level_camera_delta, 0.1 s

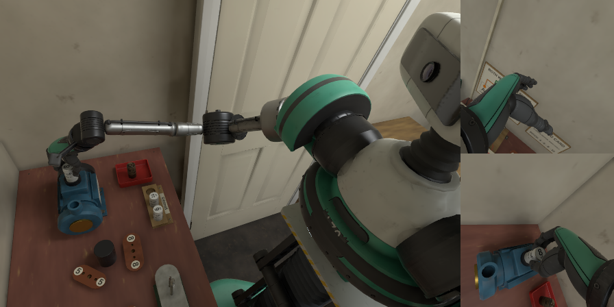R -356 633 493, -1 100 -1, -95 0 31, 22, tips 14 28 124, 23 65 124, 6 65 125, -10 43 56, -22 42 50. L -59 241 -74, -90 30 33, 37 8 93, 96, tips 15 12 123, 21 -106 124, 4 -106 125, -13 -107 122, -28 -104 102. Base. Camera 1671, 12 69 71, 98 -18 0

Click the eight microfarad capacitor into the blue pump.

R498515500500500500485t503528489i498488496m500487495r500500500l500500500 L498501500500500500500 B500500500
